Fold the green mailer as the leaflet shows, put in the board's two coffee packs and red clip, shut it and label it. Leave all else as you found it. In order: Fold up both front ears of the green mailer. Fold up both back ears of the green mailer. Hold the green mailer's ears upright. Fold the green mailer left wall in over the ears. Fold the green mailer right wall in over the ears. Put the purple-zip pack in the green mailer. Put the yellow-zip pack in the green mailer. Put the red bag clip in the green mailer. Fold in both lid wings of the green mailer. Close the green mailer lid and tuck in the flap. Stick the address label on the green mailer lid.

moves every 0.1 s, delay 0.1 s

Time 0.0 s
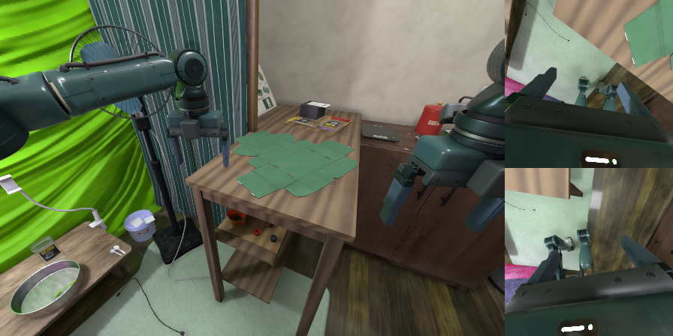C532 R568556302500600500600500490110e626515257 L470564356500600499600500491110e414520306 E506532

hold
R500498500 L500498500
R500491500e500491500 L500491500e500491500
R500482500e500482500 L500482500e500482500
R500476500e500477500 L500476500e500477500
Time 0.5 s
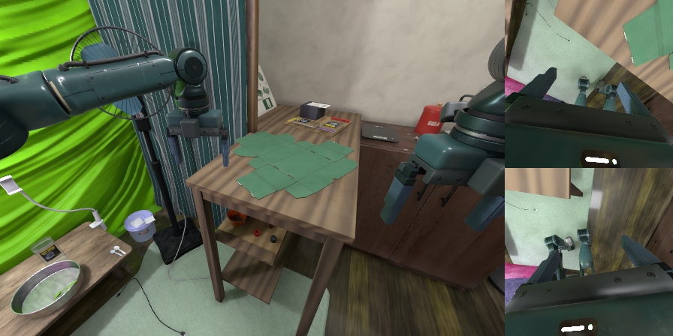C532 R568555302500600500600500490110e626516257 L470563356500600499600500491110e414521306 E506532

R500473500e499477500 L500473500e501476500
R500476500e500478500 L500476500e501478500
R500479500e500479500 L500478500e500479500
R500480500e500479500 L500480500e500479500
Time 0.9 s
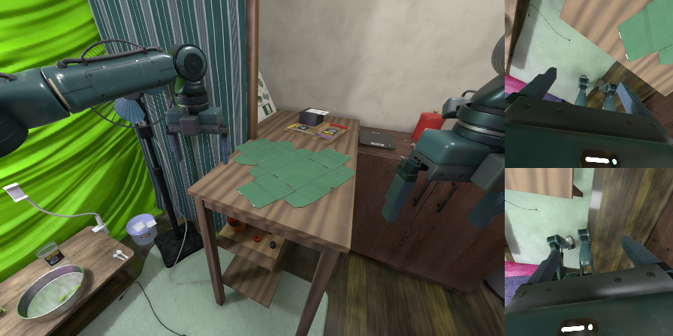C532 R568554302500600501600500490110e626515257 L470562356500600499600500491110e415520306 E506532

R500480500e500479500 L500480500e500479500
R500485500e501481500 L500485500e499481500
R500493500e501489500 L500493500e499489500
hold
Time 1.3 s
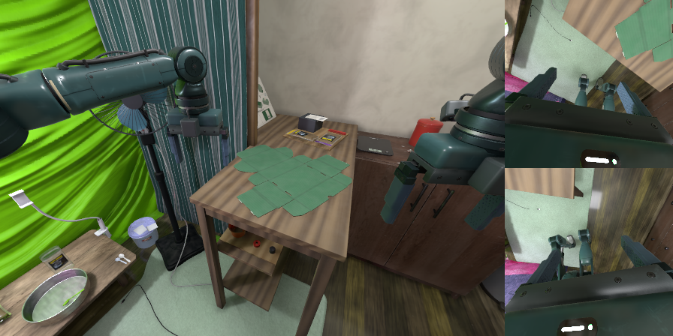C532 R568556302500600501600500490110e626515257 L470563356500600499600500491110e415520306 E506532

hold
hold
hold
hold
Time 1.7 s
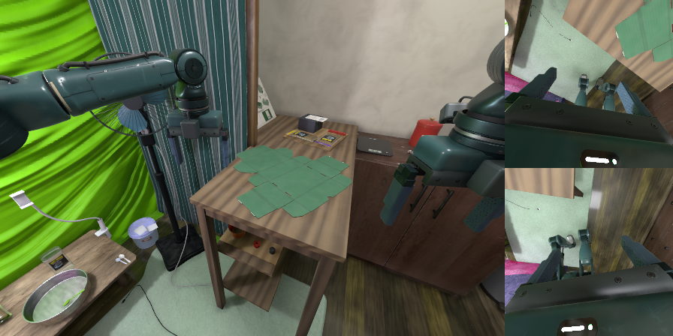C532 R568556302500600500600500490110e626515257 L470564356500600499600500491110e414520306 E506532

B500499501
B500496503
B501493505
B501490507
B502487509
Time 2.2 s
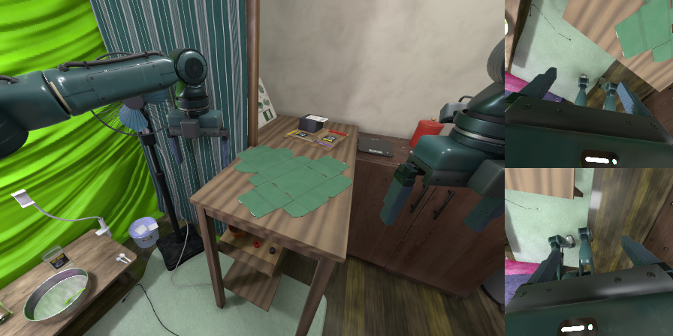C532 R568556302500600500600500490110e626515257 L470564356500600499600500491110e415519307 E506532

B502484511
B502481513
B503478514
B503476516
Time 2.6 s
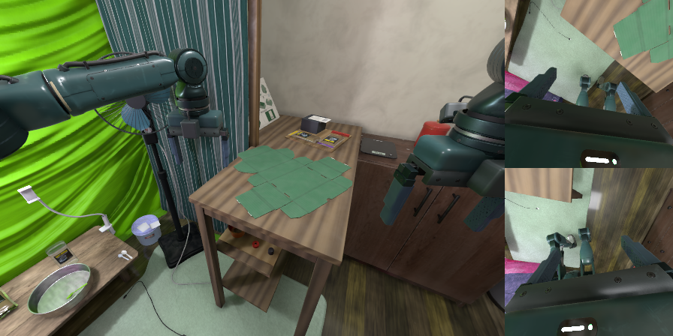C532 R568556302500600500600500490110e626515257 L470564356500600499600500491110e414519306 E506532

B504474518
B504471520
B504469521
B504467523
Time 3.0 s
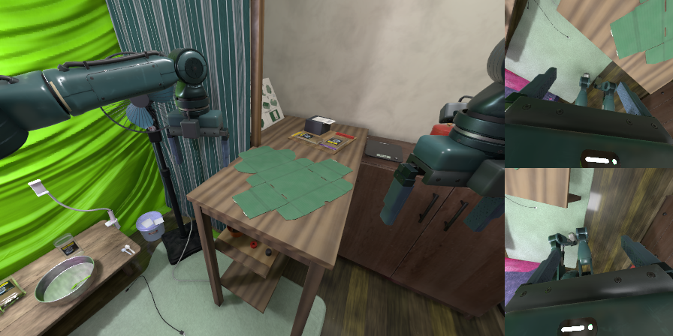C532 R568556302500600500600500490110e626515257 L470564356500600499600500491110e415519306 E506532

B504466524
B505464525
B505463525
B506461526
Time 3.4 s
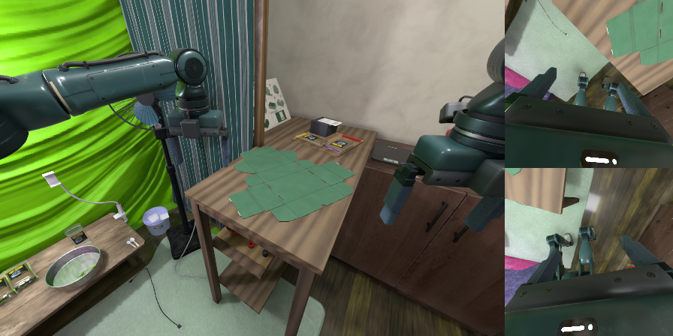C532 R568556302500600500600500490110e626515257 L470564356500600499600500491110e414519306 E506532

B506460527
B505460528
B505460528
B506460528
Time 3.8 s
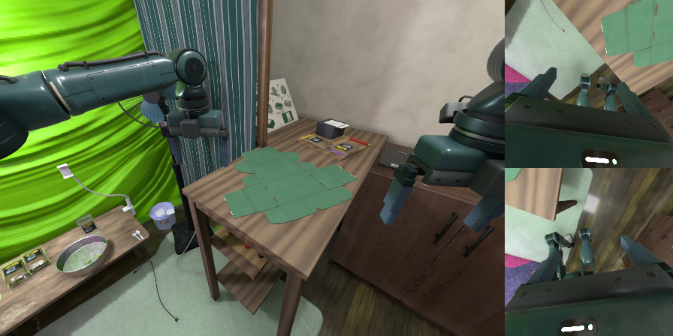C532 R568556302500600500600500490110e626515257 L470564356500600499600500491110e414519306 E506532

B506460528
B506459528
B505460527
B505461527
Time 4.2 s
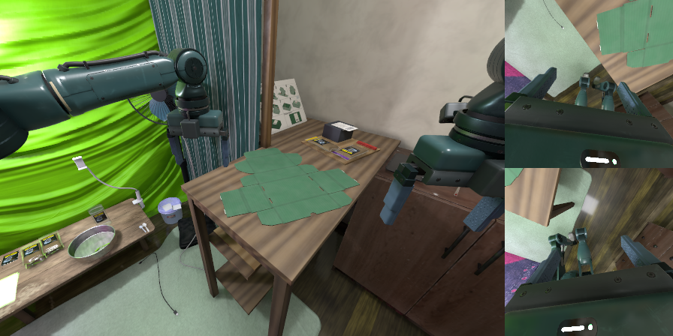C532 R568556302500600500600500490110e626515257 L470564356500600499600500491110e414519306 E506532

B505462526
B505463525
B505465524
B505466524
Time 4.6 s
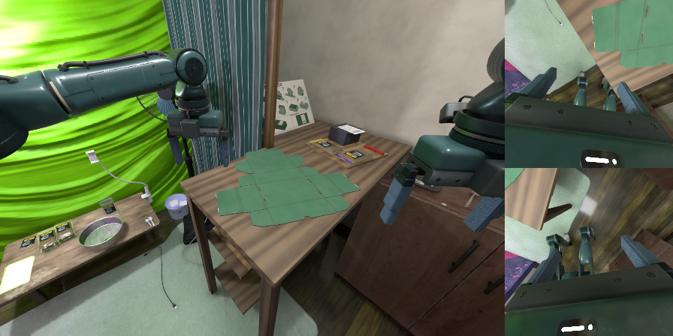C532 R568556302500600500600500490110e626515257 L470564356500600499600500491110e414519306 E506532

B504468522
B504470521
B503473519
B503475517
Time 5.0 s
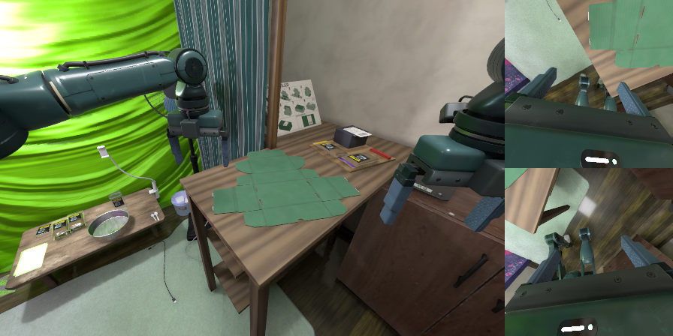C532 R568556302500600500600500490110e626515257 L470563356500600499600500491110e414519306 E506532

B503477515
B503480514
B502482513
B502485510
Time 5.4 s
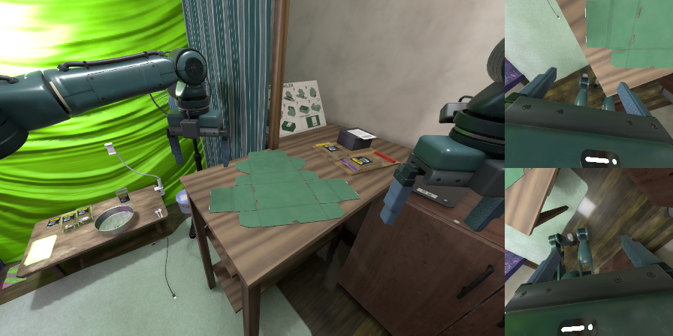C532 R568556302500600500600500490110e626515257 L470563356500600499600500491110e414519306 E506532

B501488508
B501492506
B501495504
hold
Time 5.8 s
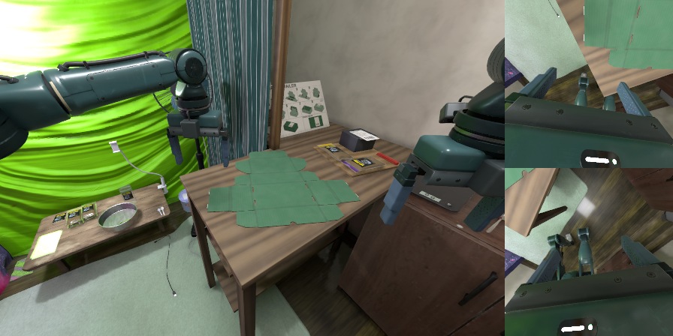C532 R568556302500600500600500490110e626515257 L470563356500600499600500491110e414519306 E506532

B501498502
B502495504
B504491508
B507487511
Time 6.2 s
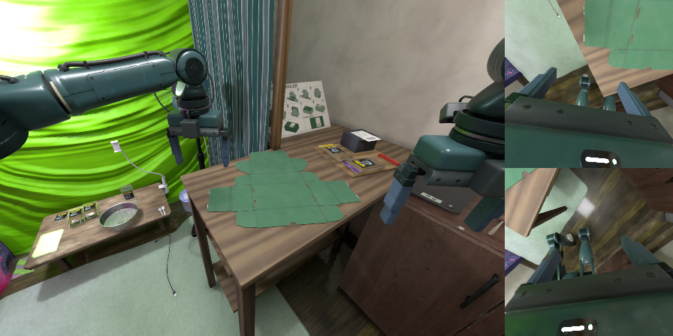C532 R568556302500600500600500490110e627515257 L470563356500600499600500491110e415519307 E506532

B509483515
B511480519
B513477522
B515474524
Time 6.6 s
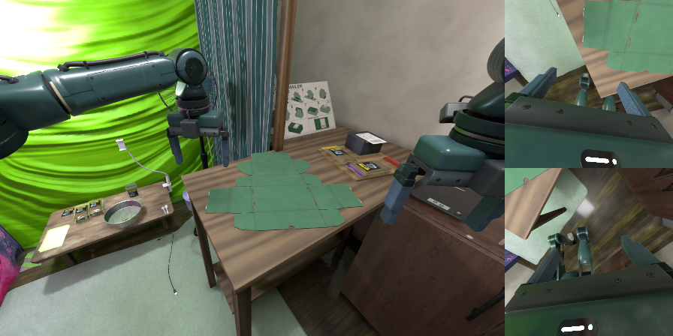C532 R568556302500600500600500490110e626515257 L470563356500600499600500491110e414519306 E506532

B516471526
B518468529
B519466532
B520465533
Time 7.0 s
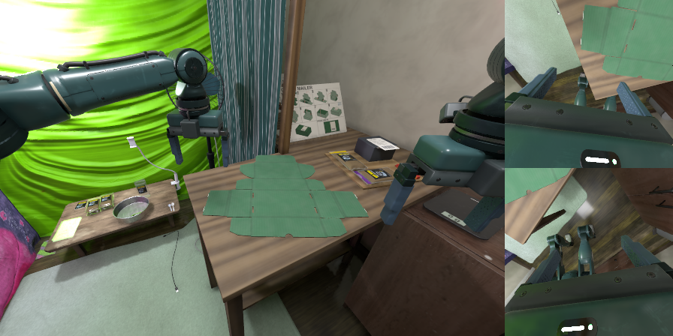C532 R568556302500600500600500490110e626515257 L470563356500600499600500491110e414519307 E506532

B521463534
B522462535
B522462536
B522461537
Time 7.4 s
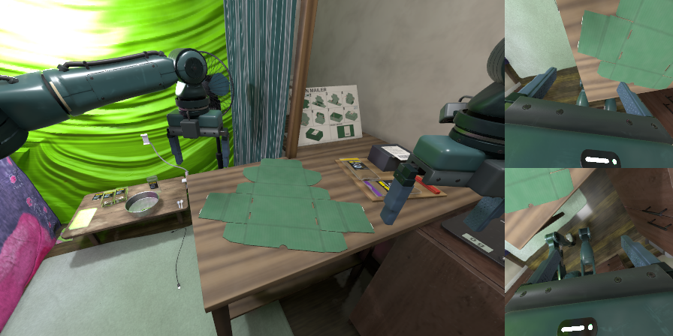C532 R568556302500600500600500490110e626515257 L470563356500600499600500491110e414519306 E506532

B522461536
B522462535
B522463535
B521464534
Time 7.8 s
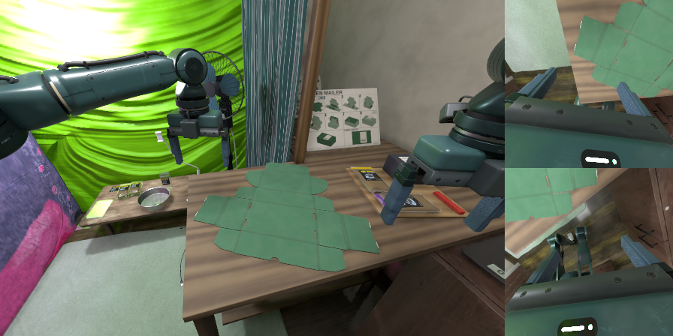C532 R568556302500600500600500490110e626515257 L470563356500600499600500491110e414519306 E506532

B519466532
B518467530
B517470528
B515473526
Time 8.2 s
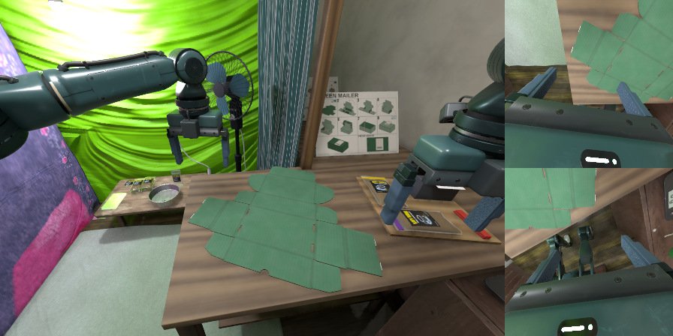C532 R568556302500600500600500490110e626515257 L470563356500600499600500491110e414519306 E506532

B514475523
B512478519
B510482516
B507486513
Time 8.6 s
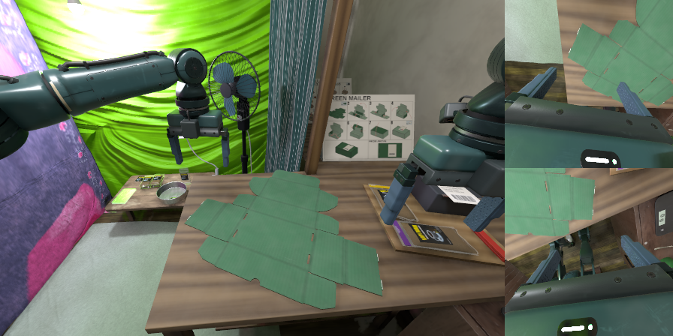C532 R568556302500600500600500490110e626515257 L470563356500600499600500491110e414519306 E506532

B505490510
B503494506
hold
hold
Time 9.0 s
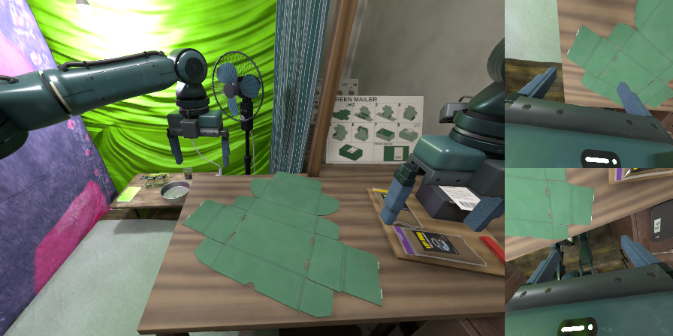C532 R568556302500600500600500490110e626515257 L470563356500600499600500491110e414519306 E506532

hold
E491504
E469514
E441527
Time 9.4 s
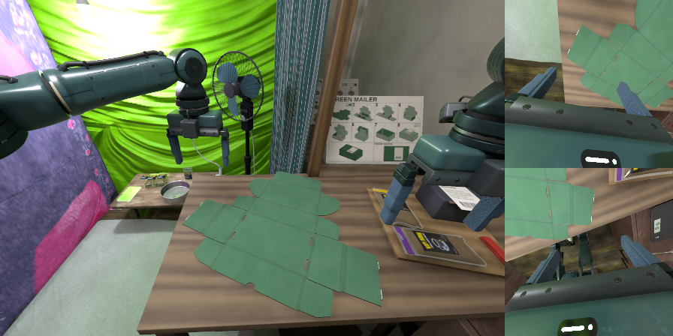C533 R567556303500600500600500491110e626515258 L470563355500600499600500491110e414519306 E505532

E424534
E429532
E453521
hold
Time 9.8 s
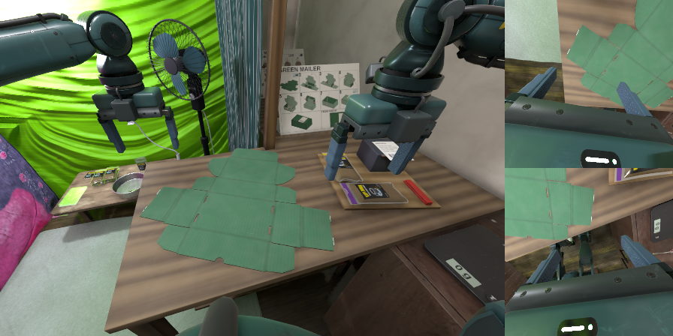C539 R546553318500600500598500517110e614512290 L438561343500600499598500518110e397517281 E490539

hold
hold
hold
hold
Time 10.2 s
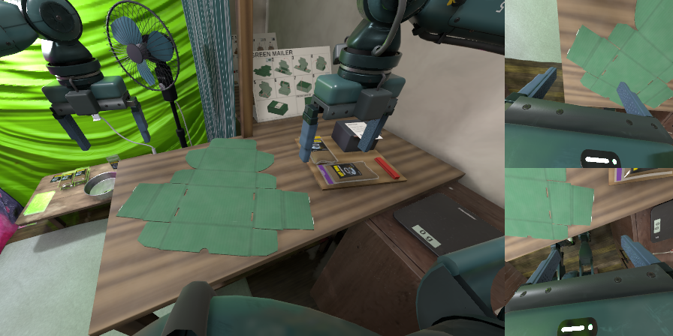C541 R538553322500600500597500525110e609511299 L429560338500600499597500526110e393516273 E486541

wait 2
R499501499499501501500
R496502497498502502500
R491503495496504504500
R487505493495507506500
R484506490492509508500
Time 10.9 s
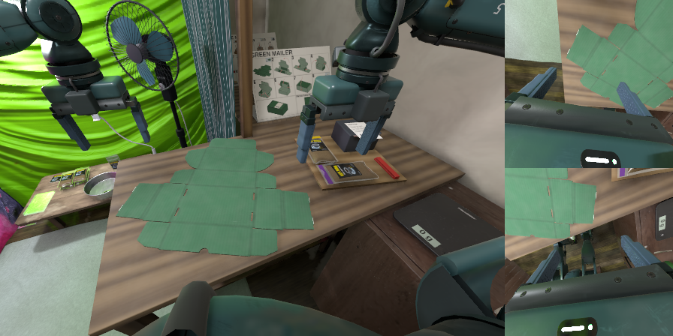C541 R537553321497600497597504522110e609512300 L429560338500600499597500526110e393516273 E486541

R480506487490512510500
R476505485487515512500
R472503483484517513500
R470501481481520513500
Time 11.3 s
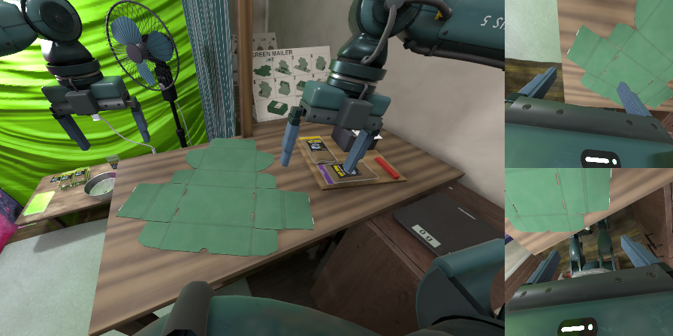C541 R528556316481597485598519504110e609514301 L429560338500600499597500526110e393516273 E486541

R467497481477523513500
R465493481473525513500e501515505
R465489483469527512500e502517505
R465485486465530510500e502517504
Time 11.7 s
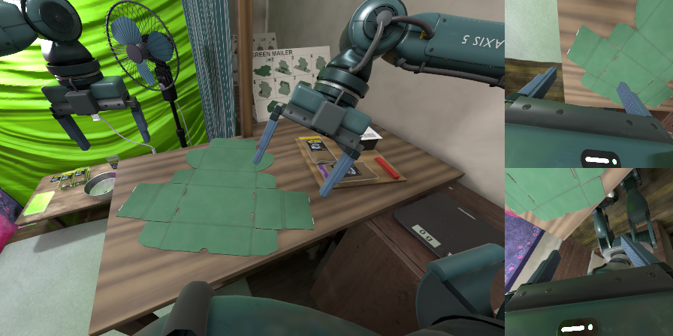C541 R515555308456583465588531464110e609519303 L429560338500600499597500526110e393516273 E486541

R465480491461532509500e502517503
R466476498456532508500e504518502
R468474506451533507500e504518501
R471473516446533505500e504520501
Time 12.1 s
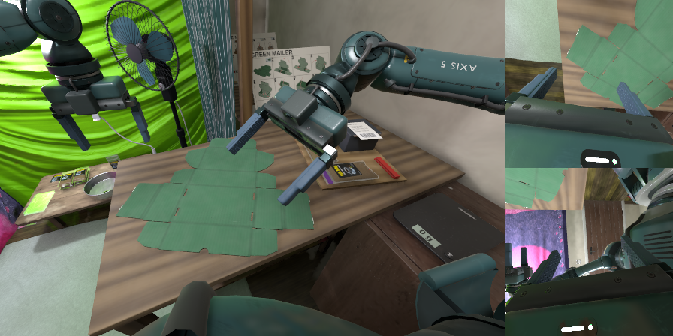C541 R500547303428551453557506418110e610526304 L429560338500600499597500526110e393516273 E486541

R475474526441533504500
R479478537437533504500
R483484546435532504500
R488492552435531504500
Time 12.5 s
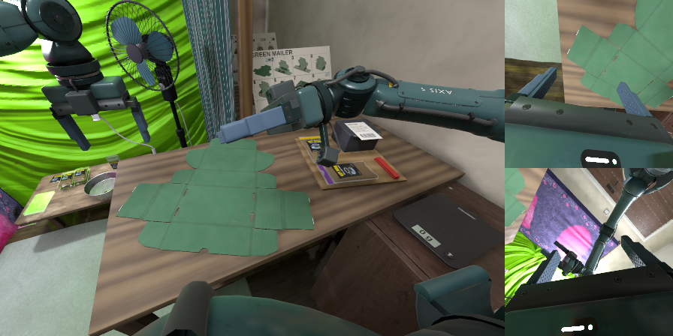C541 R489536314406511469518436425110e611533305 L429560338500600499597500526110e393516273 E486541

R493502554438530504500
R497511552443528504500
R500518546449527502500
R502524539454525500500
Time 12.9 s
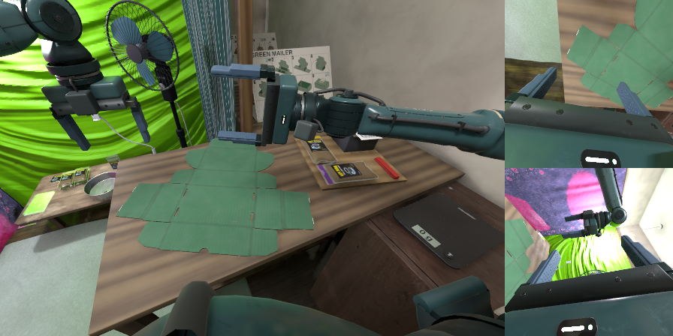C541 R485536336401495511505400501110e611539305 L429560338500600499597500526110e393516273 E486541

R503529529459523497500
R504534519464522494500e493504507
R506537510467520490500e492503508
R507539501469517488500e490501509
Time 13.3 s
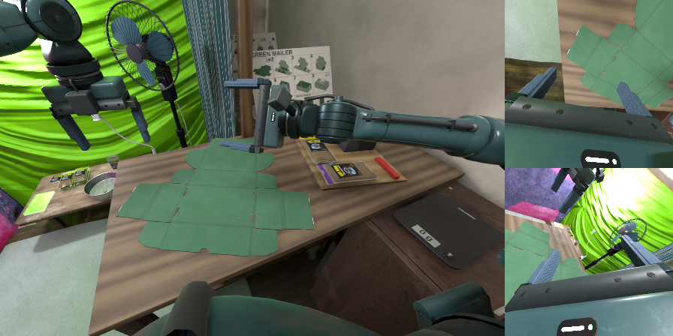C541 R486548349410515542512419557110e609542308 L429560338500600499597500526110e393516273 E486541

R510540492472515486500e489498509
R513540484474513484500e490499508
R516538478475510482500e489499508
R519535473476509481500e489499508
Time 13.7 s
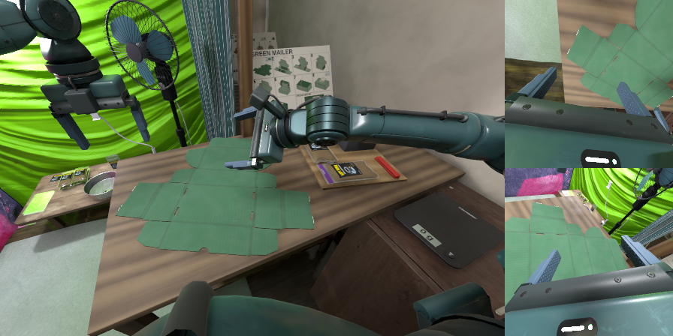C541 R490564346427551546515446583110e605541311 L429560338500600499597500526110e393516273 E486541

R521532469479507480500e489500508
R523527467481505480500e490499507
R525522467482504480500e491499507
R526518467484503481500e493500505
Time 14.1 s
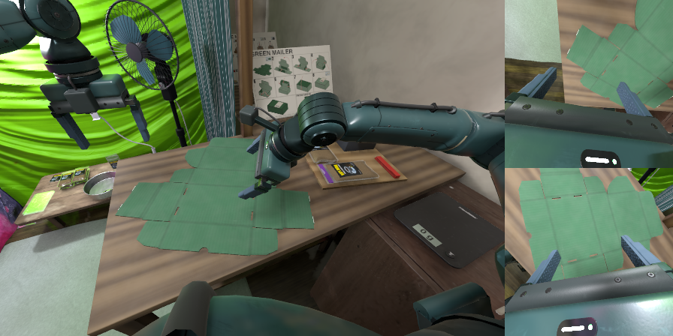C541 R499578333450581531513471595110e601541314 L429560338500600499597500526110e393516273 E486541

R525514469486501482500e493501505
R525510471488500483500e494500504
R524507475490500484500e494500504
R522503479492500485500e492499505
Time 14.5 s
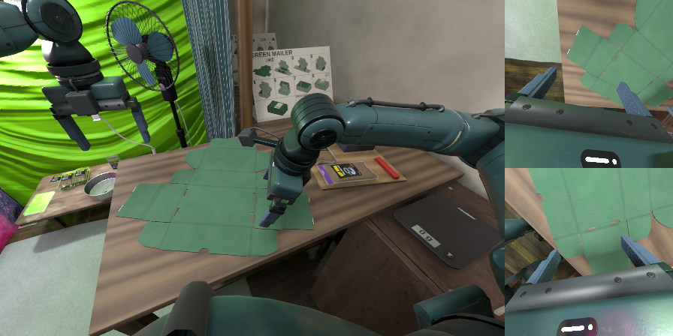C541 R510585320475596514510489599110e598542316 L429561338500600499597500526110e393516273 E486541

R519502481493499487500e495500504
R516500485494499489500e495499504
R514499488495499491500e498500502
R511499491497499494500
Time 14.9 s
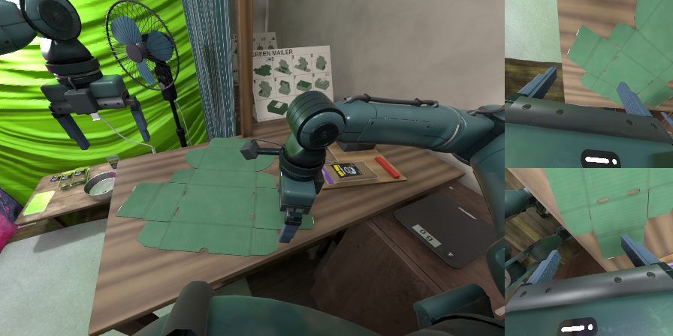C541 R518585312493600503508497600110e596541317 L429560338500600499597500526110e393516273 E486541

R506499495498499496500
R503501497
hold
hold
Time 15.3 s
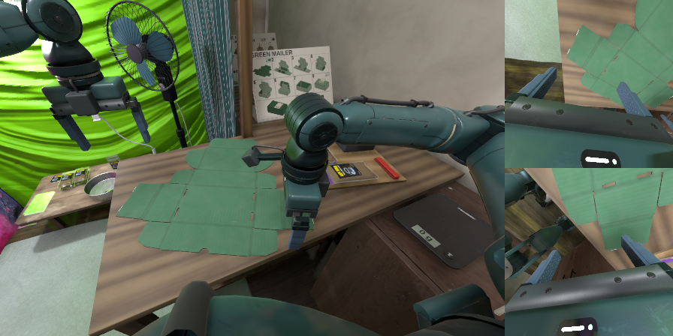C541 R521585309500600500507500600110e595542317 L429560338500600499597500526110e393516273 E486541

hold
L500503497500507500460
L499507494500515500460
L499509492500519500460
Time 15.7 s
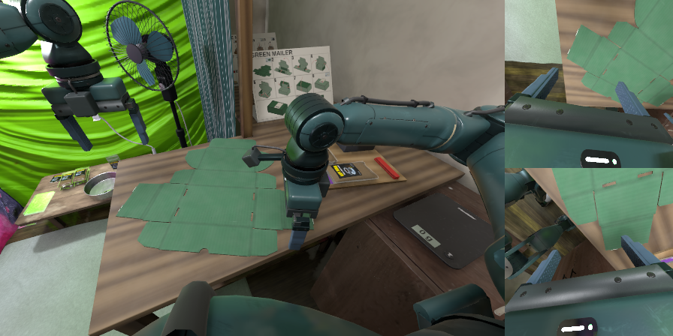C541 R521585309500600500507500600110e595542317 L429561337500600499598500519100e393517272 E486541

L499509492500519500460
L500509493500518500460
L499508493500518500460
L499508492500518500460
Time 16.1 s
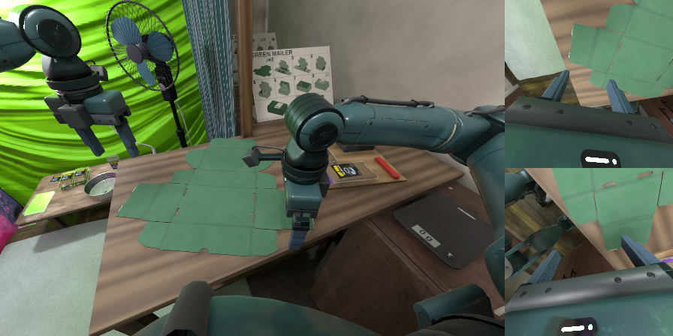C541 R521585309500600500507500600110e595542317 L428565334500600499600500492064e390519271 E486541

L499509492500518500460
L499509493500518500462e495502495
L499508493500519500500
L500507492500519500500
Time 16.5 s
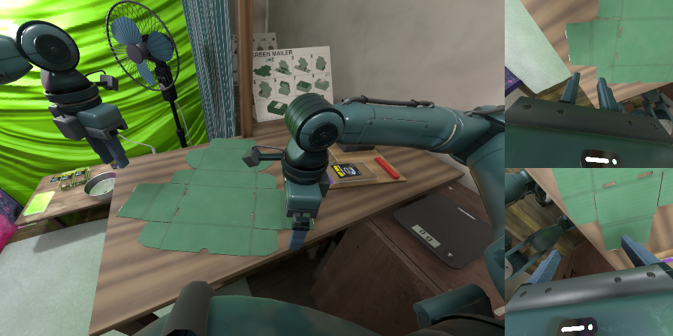C541 R521585309500600500507500600110e595542317 L428569331500600500594500465028e387522268 E486541

L499508492500518500500
L499509493500518500500
L499509493500518500500
L499508493500518500500
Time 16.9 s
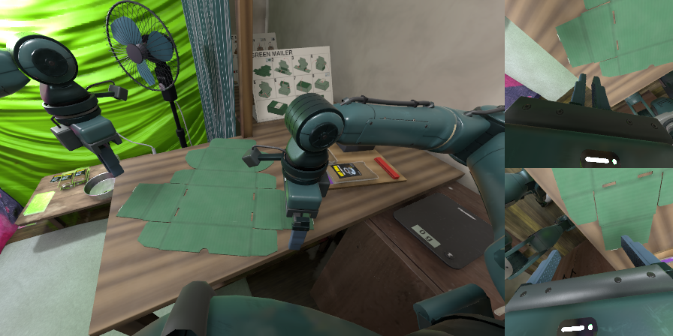C541 R521585309500600500507500600110e595542317 L428572328500600500581500441012e385524266 E486541

L499508492500518500500
L499509492500518500500
L499509492500518500500
L500508493500518500500
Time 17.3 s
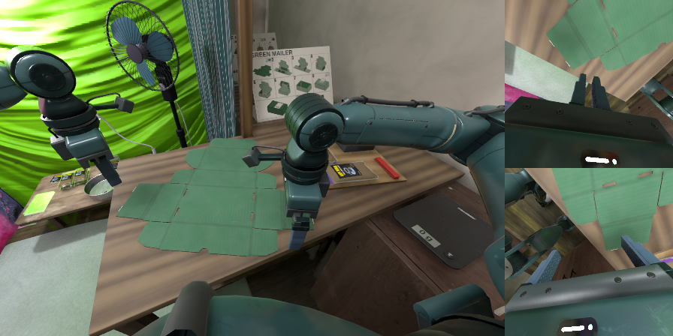C541 R521585309500600500507500600110e595542317 L427576324500600500562500422012e383526264 E486541

L500508493500518500500e497502496
L499508493500518500500e496501494
L499508492500519501500
L499508492500519501500
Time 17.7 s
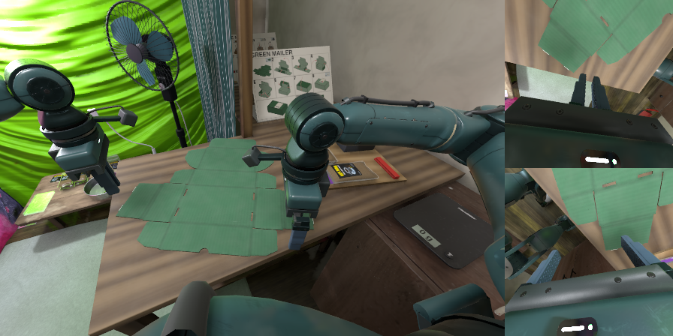C541 R521585309500600500507500600110e595542317 L427579321500600500539500408012e381527262 E486541

L499509492500518500500
L499509493500518500500
L499508493500518500500
L499508493500518500500
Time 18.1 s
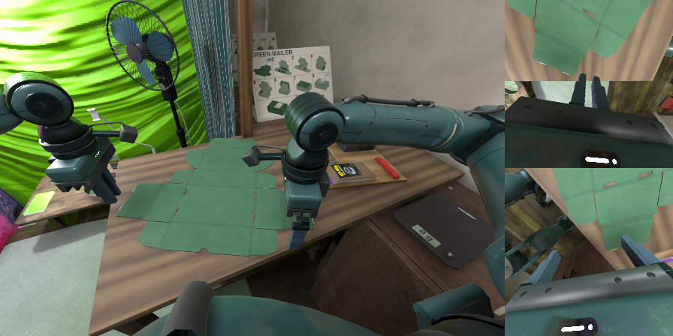C541 R521585309500600500507500600110e595542317 L427583318500600500513500401012e379530260 E486541

L499508493500517500500
L500505495500511500500
hold
hold
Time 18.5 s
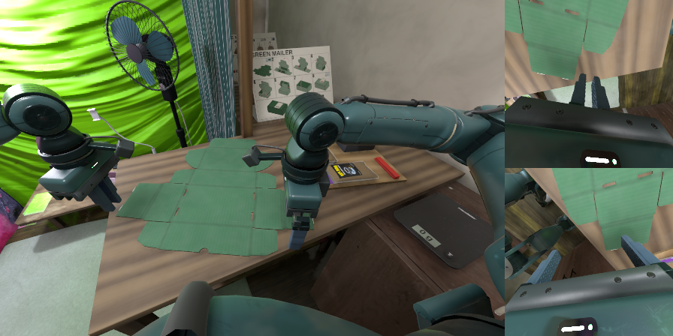C541 R521585309500600500507500600110e595542317 L426585316500600500493500400012e378532258 E486541

hold
R500505500500500500460 L500506500
R500511500500500500460 L501512500
R500514500500500500460 L502515499
R500514500500500500460 L502514499e501502502
